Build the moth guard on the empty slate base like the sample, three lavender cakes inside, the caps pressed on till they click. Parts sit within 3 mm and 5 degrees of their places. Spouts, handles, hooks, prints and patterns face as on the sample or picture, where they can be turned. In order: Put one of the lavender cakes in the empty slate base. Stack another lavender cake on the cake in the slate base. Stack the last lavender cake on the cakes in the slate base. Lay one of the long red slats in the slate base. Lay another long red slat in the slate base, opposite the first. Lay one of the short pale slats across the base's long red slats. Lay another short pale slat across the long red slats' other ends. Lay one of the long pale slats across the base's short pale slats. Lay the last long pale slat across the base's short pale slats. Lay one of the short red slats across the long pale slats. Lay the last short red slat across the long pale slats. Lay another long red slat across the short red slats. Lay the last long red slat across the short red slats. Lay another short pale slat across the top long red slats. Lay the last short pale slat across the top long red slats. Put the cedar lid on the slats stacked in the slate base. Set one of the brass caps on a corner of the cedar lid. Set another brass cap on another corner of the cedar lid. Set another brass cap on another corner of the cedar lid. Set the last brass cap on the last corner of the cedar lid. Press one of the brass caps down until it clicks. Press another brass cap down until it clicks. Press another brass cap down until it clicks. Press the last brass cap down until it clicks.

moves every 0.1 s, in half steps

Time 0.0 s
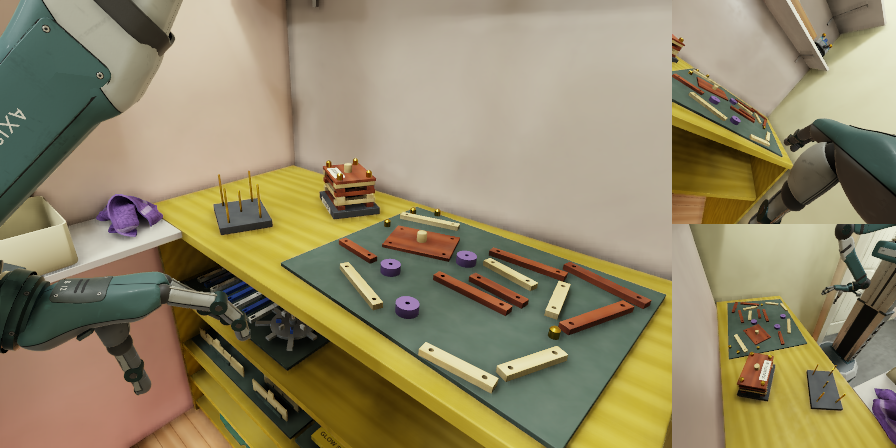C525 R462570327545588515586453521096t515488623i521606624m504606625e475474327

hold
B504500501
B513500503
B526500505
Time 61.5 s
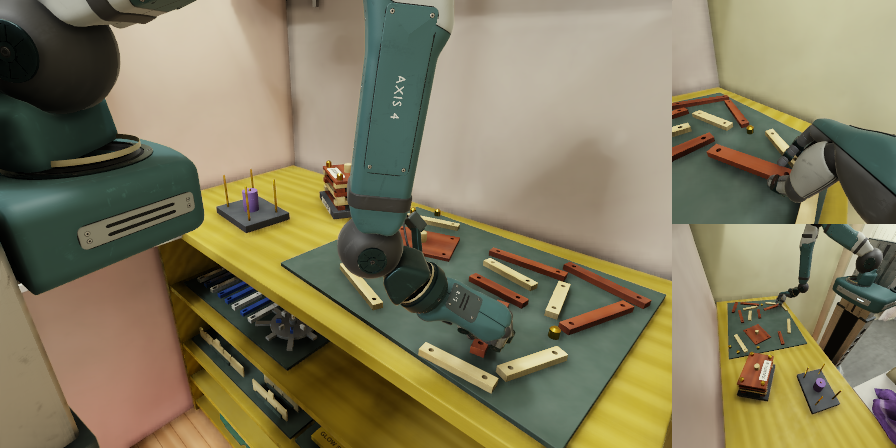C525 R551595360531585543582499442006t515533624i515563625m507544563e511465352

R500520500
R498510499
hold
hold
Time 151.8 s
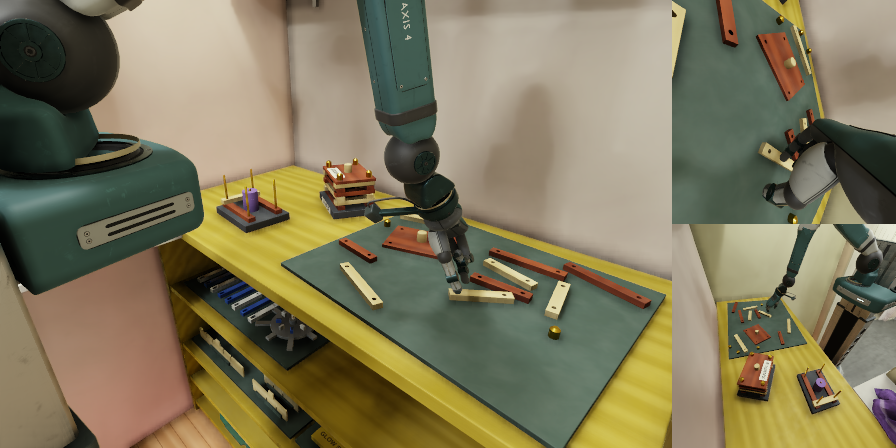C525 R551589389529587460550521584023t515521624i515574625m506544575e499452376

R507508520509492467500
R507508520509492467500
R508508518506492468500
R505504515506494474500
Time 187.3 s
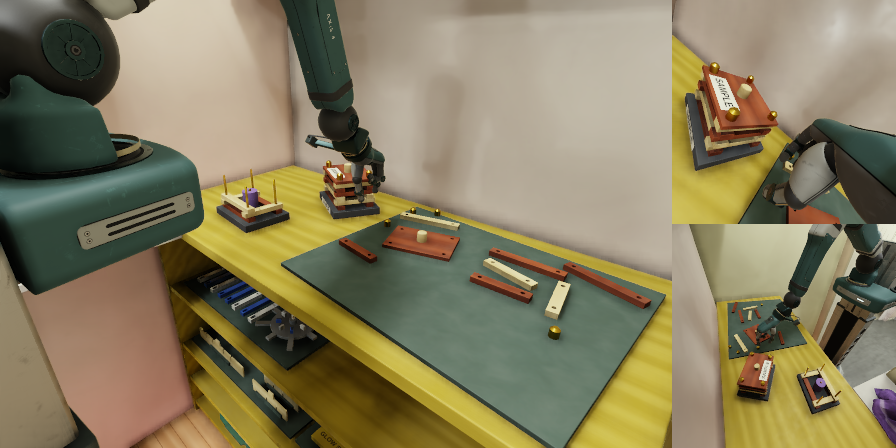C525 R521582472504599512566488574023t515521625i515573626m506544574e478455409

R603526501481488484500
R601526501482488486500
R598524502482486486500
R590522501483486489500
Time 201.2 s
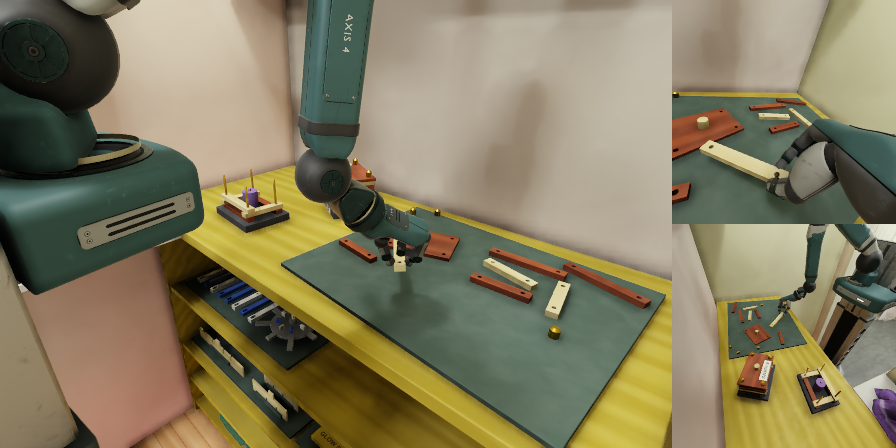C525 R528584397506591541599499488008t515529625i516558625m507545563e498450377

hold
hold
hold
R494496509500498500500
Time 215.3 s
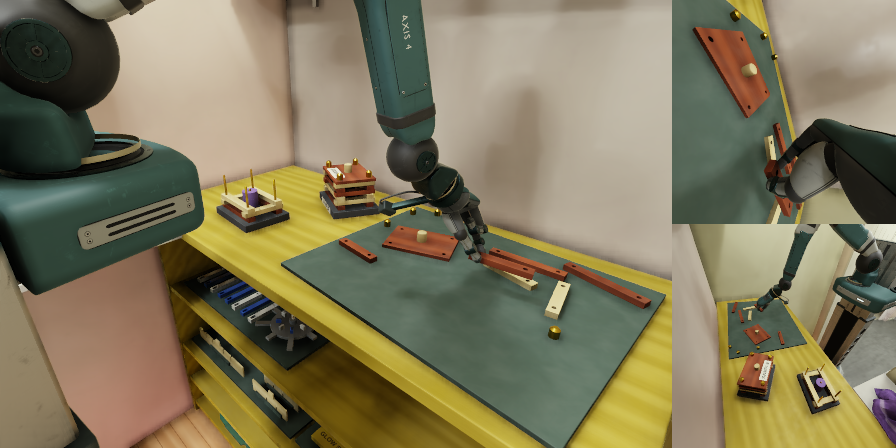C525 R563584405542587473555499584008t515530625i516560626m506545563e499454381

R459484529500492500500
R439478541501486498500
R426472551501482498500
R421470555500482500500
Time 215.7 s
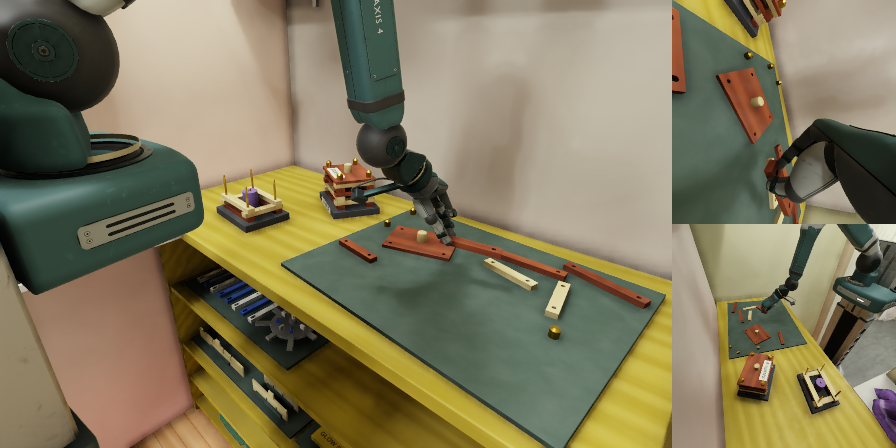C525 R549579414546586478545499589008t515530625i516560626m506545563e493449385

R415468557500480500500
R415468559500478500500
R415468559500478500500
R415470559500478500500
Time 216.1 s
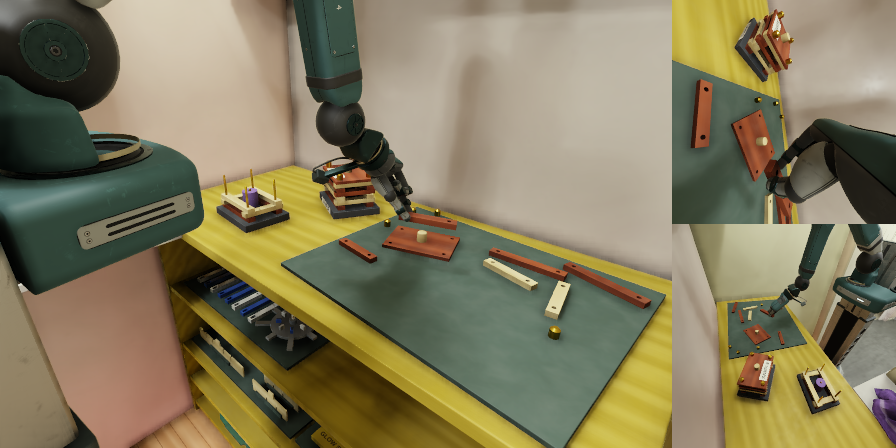C525 R533573424549586485533498594008t515530625i516560626m506545563e482441390

R415468559500476500500
R415468559500476500500
R415468559500476500500
R414470561500474500500
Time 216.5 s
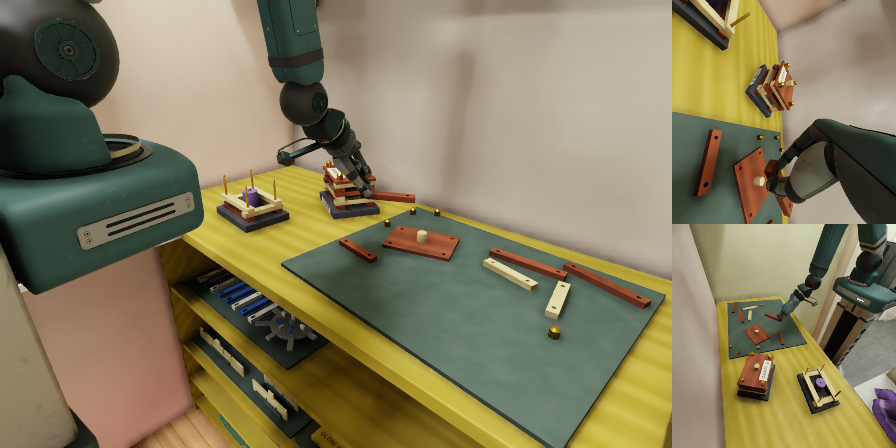C525 R515566436551586493516498599008t515530625i516560626m506545563e471435393

R412470560500474500500
R412472560500474500500
R412476560500474500500
R411482562500474500500
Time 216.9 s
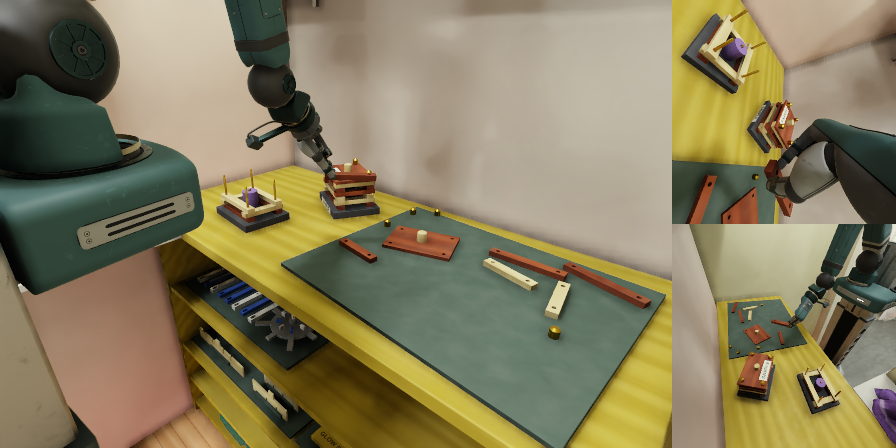C525 R495560450552585504494499600008t515530625i516560626m506545563e459430394

R409490561500474500500
R409496561500474500500
R409498563500474500500
R409500563500474500500
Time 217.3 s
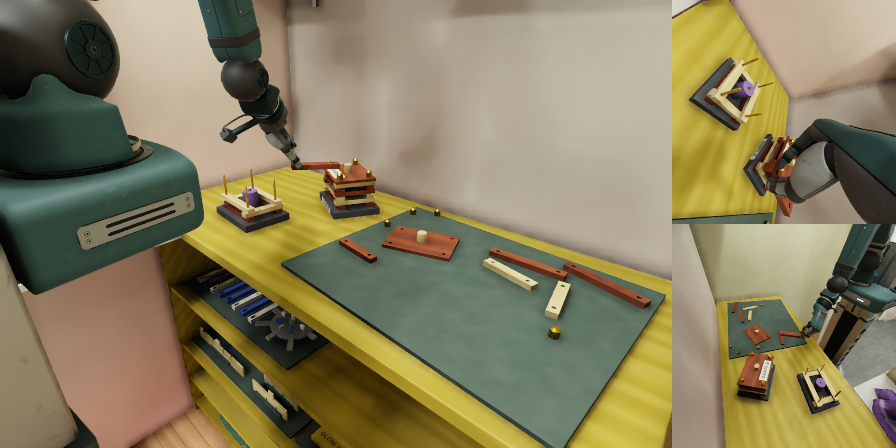C525 R476559462550585514475499597008t515530625i516560626m506545563e450430397

R408500561502474501500
R407500562502476501500
R407500562502476501500
R408500561500476500500
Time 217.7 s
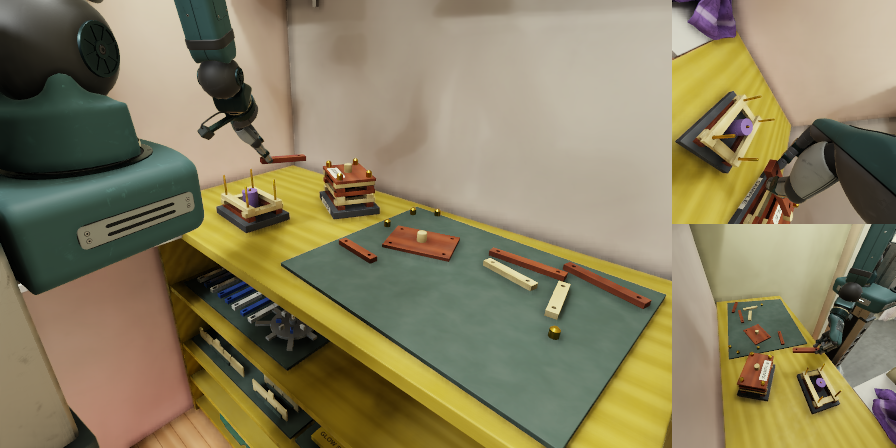C525 R457559475547585523458499591008t515530625i516560626m506545563e443431402

R409500561500478500500
R408500561502478501500
R408500561502480501500
R411502558500480500500
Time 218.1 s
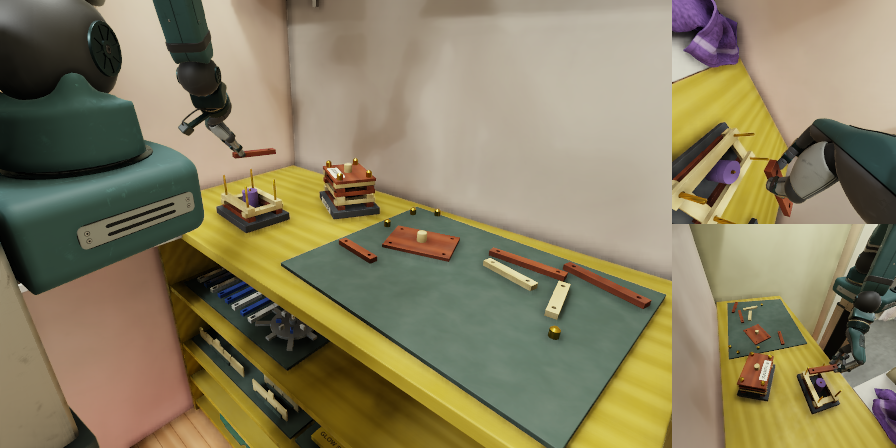C525 R440559486544585530446499584008t515530625i516560626m506545563e435434407

R420514550500484500500
R435528539502488501500
R461542523502492501500
R484546509
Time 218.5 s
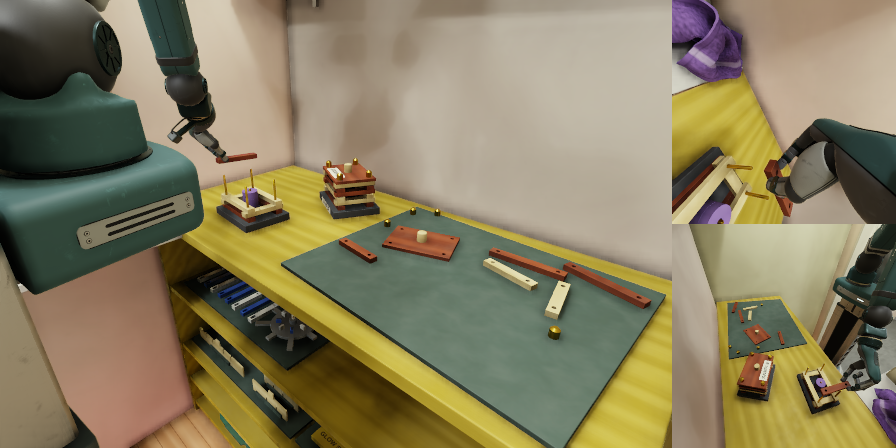C525 R427564495541585534438499578008t515530625i516560626m506545563e429441414

R496536500
R498522499
R498510499
hold
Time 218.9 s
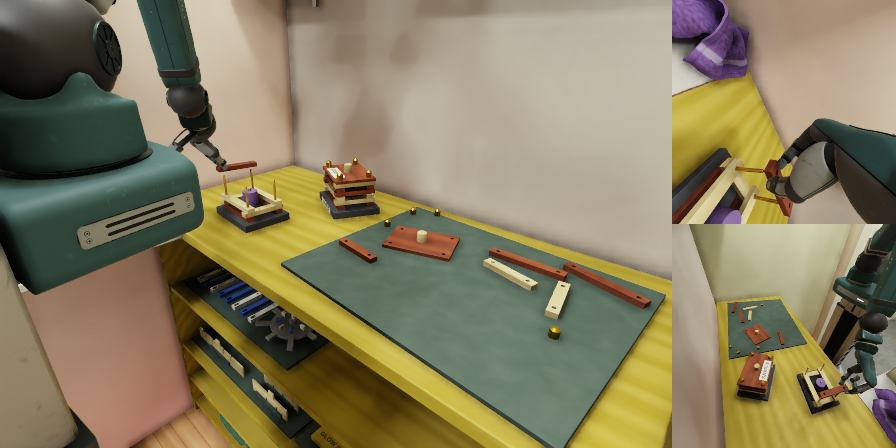C525 R426570495541585534438498578008t515530625i516560626m506545563e429445417

hold
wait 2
R502504501
R501508503
R501510503
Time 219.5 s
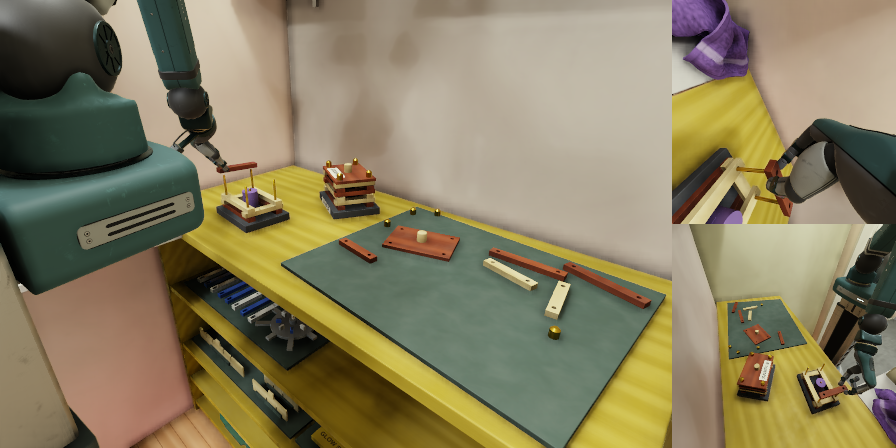C525 R427571495541585534438498578008t515530625i516560626m506545563e429445418

R500512500497500501500
R500514500
R500514500500500500500
R500510500
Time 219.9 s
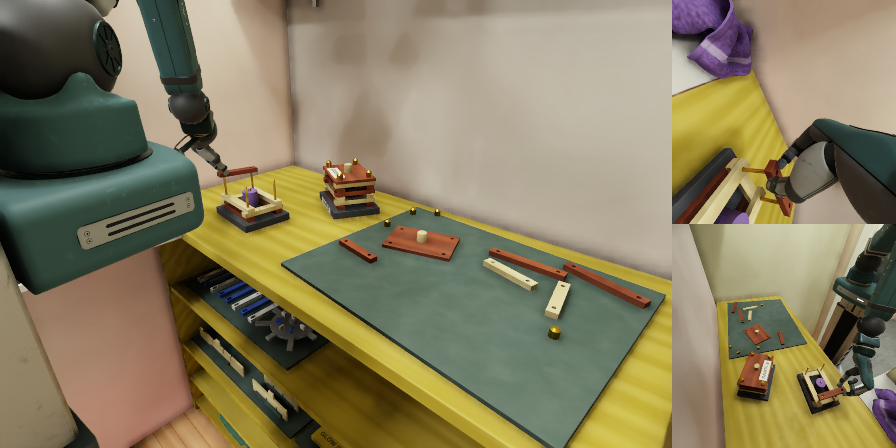C525 R427574495540585533438499578008t515530625i516560626m506545563e429447419

R500506500
hold
hold
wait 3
R500506500
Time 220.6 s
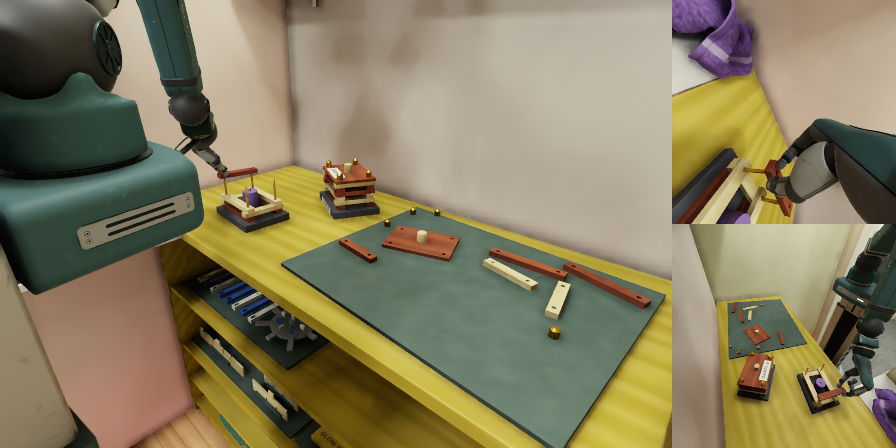C525 R426574495540585533438499578008t515530625i516560626m506545563e428448420

R500516500
R500526500
R501534498
R501540498
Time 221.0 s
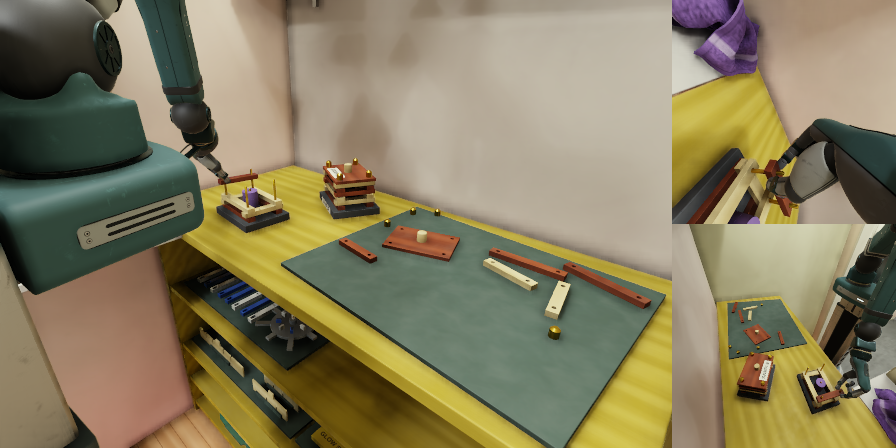C525 R426578495540585533438499578008t515530625i516560626m506545563e428452423

R500538500
R500528500
R500516500
R500506500
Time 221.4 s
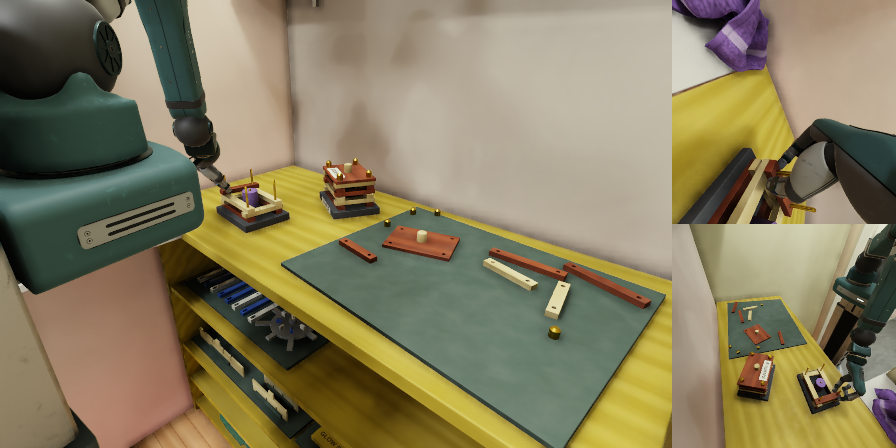C525 R427586495541585533438499578008t515530625i516560626m506545563e428457426

R500502500
hold
hold
hold
Rt500505499i501496499
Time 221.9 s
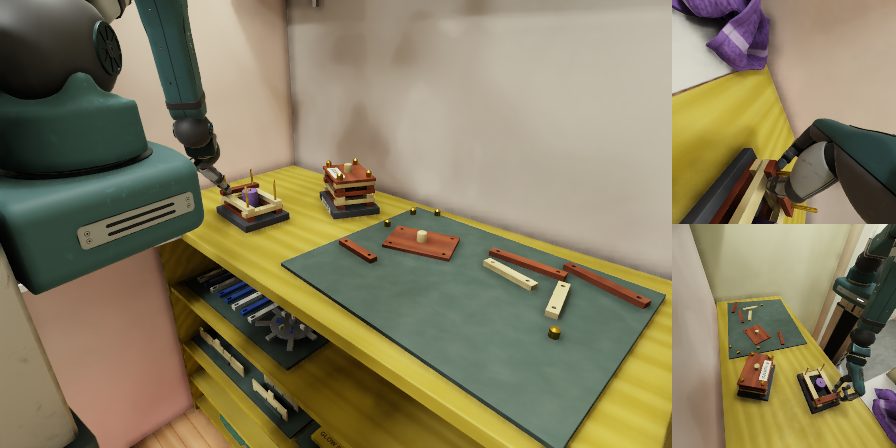C525 R426586495540585533438499578008t515530625i516560626m506545563e428457426

Rt501500500i500499500
Rt500498500i500502500
Rt500496500i499504500
Rt500491499i500511499m500500502
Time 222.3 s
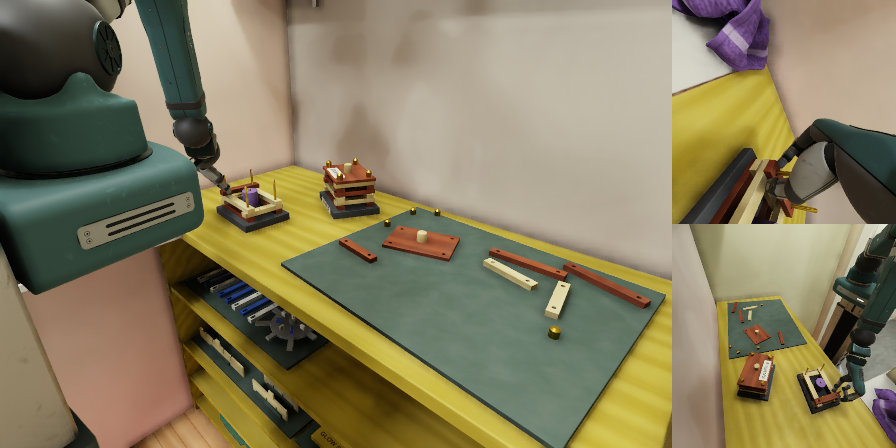C525 R426586495540585533438499578012t515527625i515563626m506545563e428457426

Rm500497504
Rt500497500m500500505
Ri500502500m500500506
R497500497501498498500m500500506
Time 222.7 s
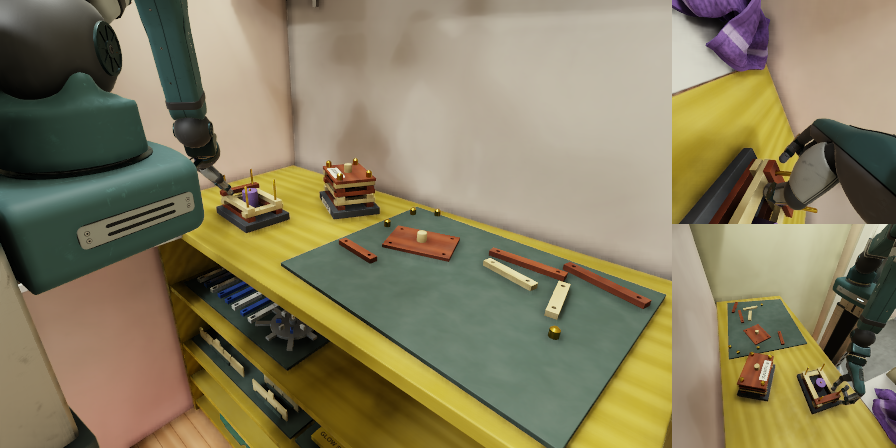C525 R426586495541585534438499578021t516522624i515571625m506544569e428457426

R492500493m500500506
R490492492500498500500m500500502
R492476493m500500502
R494454493m500500502
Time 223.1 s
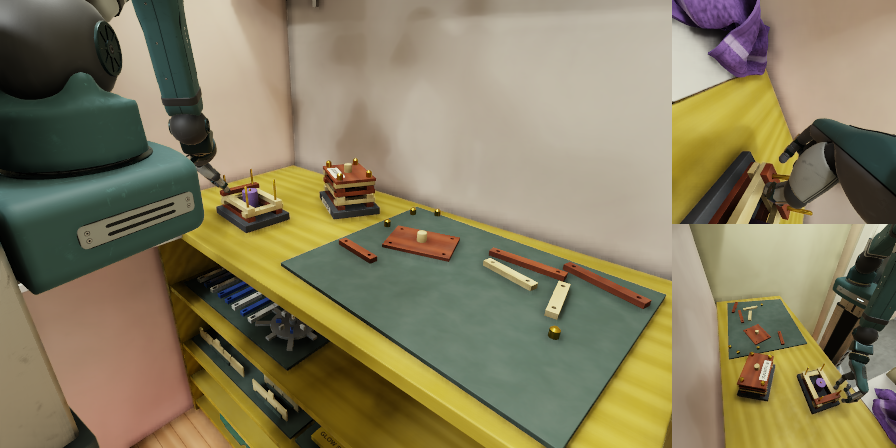C525 R425583494540585534436499577020t516523625i515571625m506544573e427455424

R495432496m500500502
R504426489499502502500
R520432478499508504500
R544452465497516507500t500498500i500502500
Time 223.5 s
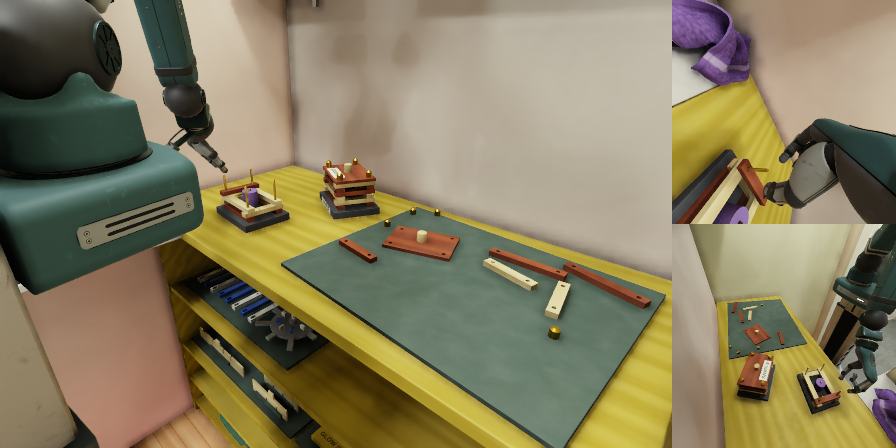C525 R427568490540586533439498580020t516523625i515571625m506544574e428443416

R572480453496524509500
R589498447496530511500
R594504447495534513500
R594504447495536513500
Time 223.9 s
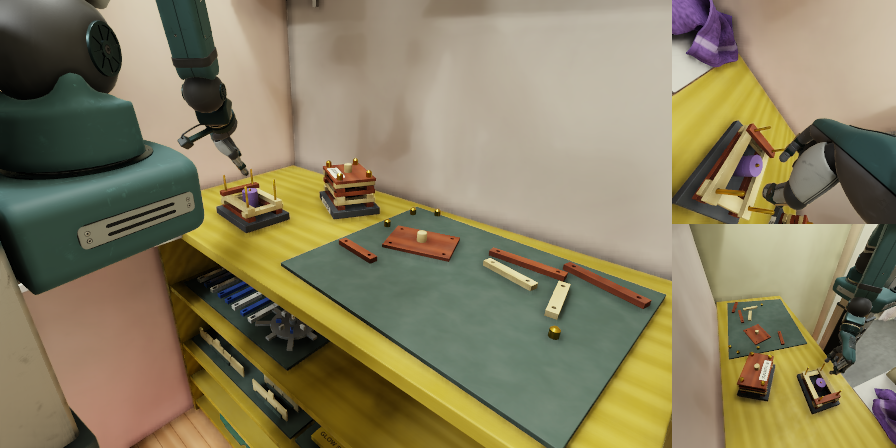C525 R443567481538590522456496590023t515521625i516573625m506544574e436438411

R592504446495536513500
R592506446496534511500
R592508446497534512500
R591516448498536510500
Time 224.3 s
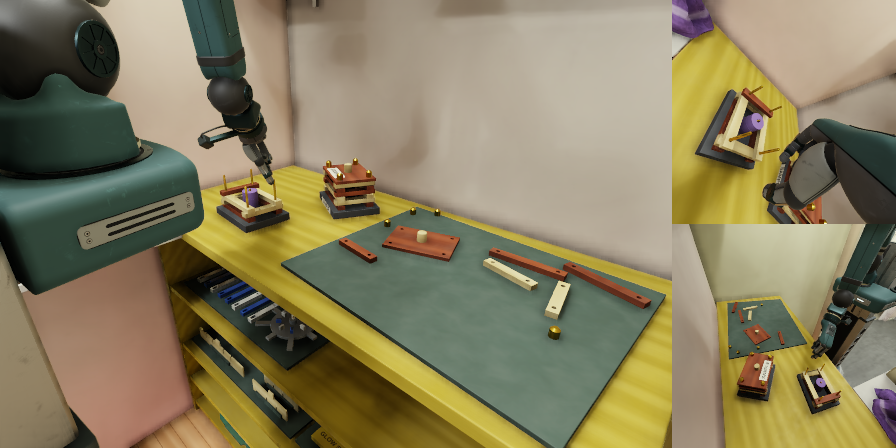C525 R463569468533594509485496599023t515521625i515573625m506544574e446436407

R591524450498536510500
R587534448498536510500
R587540448500536511500
R586544450500536511500
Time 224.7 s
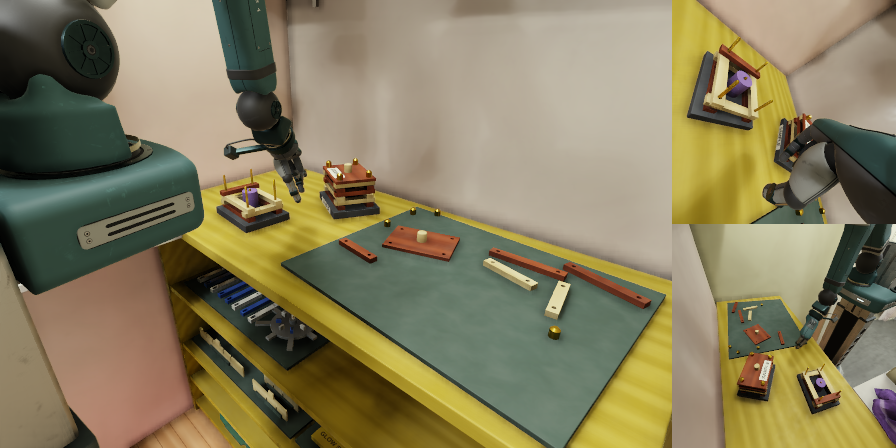C525 R479575459527596502508496600023t515521625i515573625m506544574e457440408

R584544449500536511500
R584544449500536511500
R582542450501534509500
R574538454502530507500
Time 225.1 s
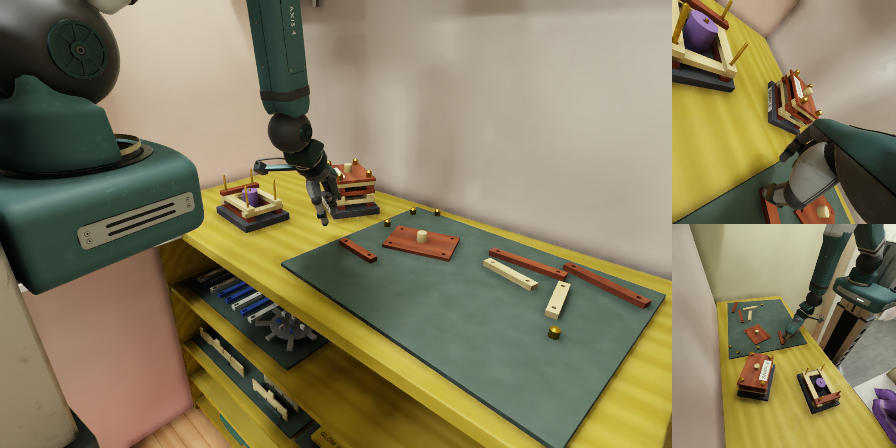C525 R497586448517598495537498593023t515521625i515573625m506544574e470447408

R562532462502526507500
R546524471500520504500
R530514479501512503500
R518508488500506500500
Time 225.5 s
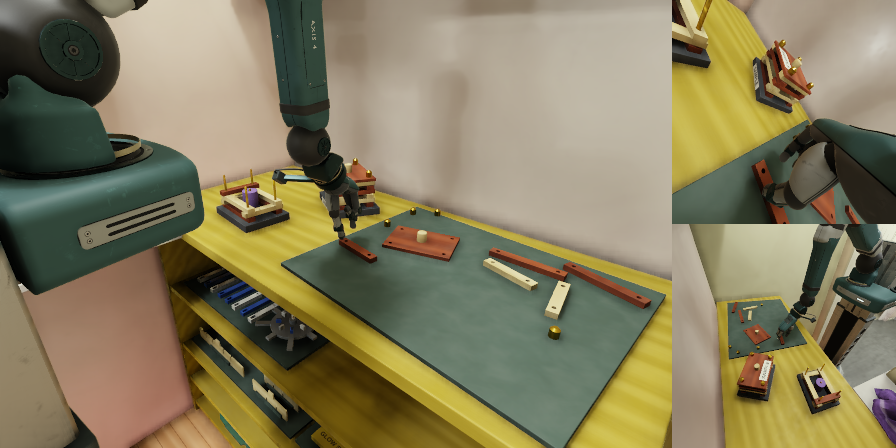C525 R505590443513599494548499588023t515521625i516573625m506544574e478451406

R509504495500502500500
hold
hold
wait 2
R500514500
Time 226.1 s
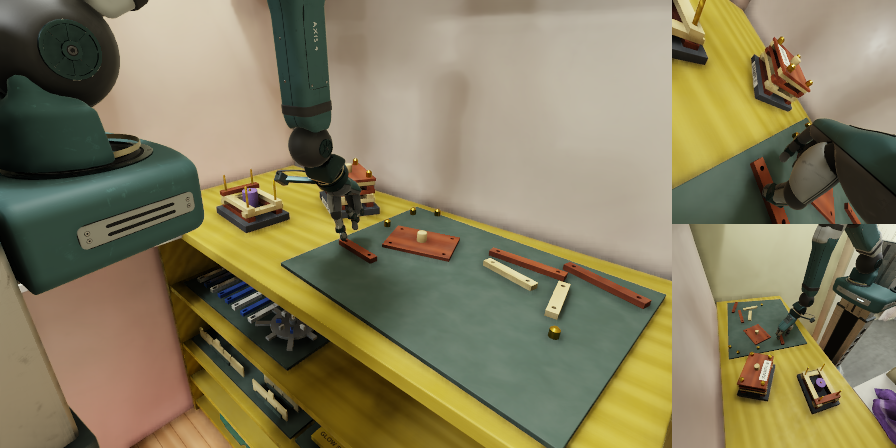C525 R506591442513599494549499587023t515521625i516573625m506544574e479452406

R498528499
R495532496499494497500
R488528493497488492500
R479518488494480487500
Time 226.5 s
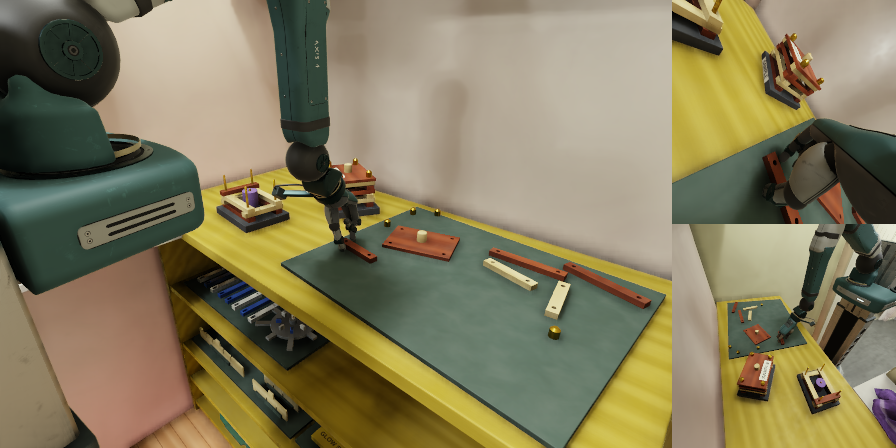C525 R505598441518598493543499590023t515521625i515573625m506544574e480457409

R472508483492474482500
R470502478493472480500
R469502475492470477500
R472502472492472476500
